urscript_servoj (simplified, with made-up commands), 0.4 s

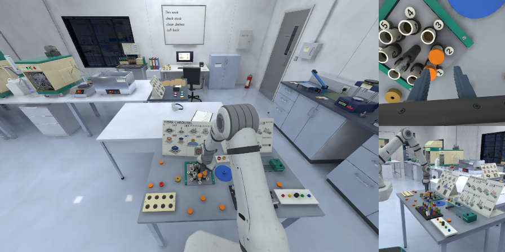R joints -25 43 112 0 25 48, 505 211 107, 0 0 -100, -38 -93 0, 37. Torso joints 592. Base. Camera 8 174 858, 77 22 -60, 28 -96 0
servoj([-0.4450, 0.7491, 1.9501, -0.0046, 0.4435, 0.8372])
rq_move(169)
set_torso([0.592])
set_base([0.000, 0.000, 0.0000])

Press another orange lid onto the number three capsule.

servoj([-0.5105, 0.6914, 2.2149, -0.0065, 0.2391, 0.6341])
set_base([0.000, 0.000, 0.0003])
